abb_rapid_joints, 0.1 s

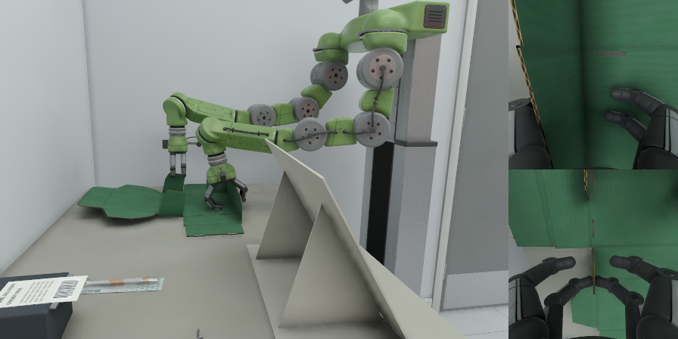R joints -8 39 31 34 132 131 49, 656 -122 71, 0 0 -100, -2 100 0, 44, tips 19 -30 130, 18 29 131, -18 7 138, -18 -7 138. L joints -18 4 67 25 129 140 -36, 490 53 4, -23 2 -97, 97 0 -23, 41, tips 19 28 128, 18 -29 130, -18 -28 129, -18 24 128. Torso joints 634. Base. Camera 605 1213 364, -16 -97 -20, -99 16 1
T_ROB_R: MoveAbsJ [-7.6,38.6,31.0,34.4,132.3,130.8,48.6], vmax, fine, tool0;
T_ROB_R: g_MoveTo 43.6;
T_ROB_R: Set_thumb [18.6,-30.2,130.3];
T_ROB_R: Set_index [18.4,29.4,130.6];
T_ROB_R: Set_middle [-18.4,7.5,137.8];
T_ROB_R: Set_ring [-18.4,-6.9,138.0];
T_ROB_L: MoveAbsJ [-17.6,4.3,66.9,24.9,129.2,140.3,-36.0], vmax, fine, tool0;
T_ROB_L: g_MoveTo 41.3;
T_ROB_L: Set_thumb [18.7,28.5,127.6];
T_ROB_L: Set_index [18.4,-28.8,129.8];
T_ROB_L: Set_middle [-18.4,-27.8,129.4];
T_ROB_L: Set_ring [-18.4,23.7,128.4];
Set_torso [634.2];
Set_base [0.0,0.0,0.0];

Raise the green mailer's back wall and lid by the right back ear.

T_ROB_R: MoveAbsJ [-7.8,32.9,37.3,36.3,128.9,135.8,45.4], vmax, fine, tool0;
T_ROB_R: g_MoveTo 43.9;
T_ROB_R: Set_thumb [18.6,-30.3,130.5];
T_ROB_R: Set_index [18.4,30.1,130.7];
T_ROB_R: Set_middle [-18.4,-1.4,133.4];
T_ROB_R: Set_ring [-18.4,1.8,133.4];
T_ROB_L: MoveAbsJ [-16.9,7.0,62.9,22.3,130.8,140.5,-36.5], vmax, fine, tool0;
T_ROB_L: g_MoveTo 38.9;
T_ROB_L: Set_thumb [18.7,26.7,129.9];
T_ROB_L: Set_index [18.4,-27.4,130.3];
T_ROB_L: Set_middle [-18.4,-27.3,130.2];
T_ROB_L: Set_ring [-18.4,27.2,130.4];
Set_torso [633.1];
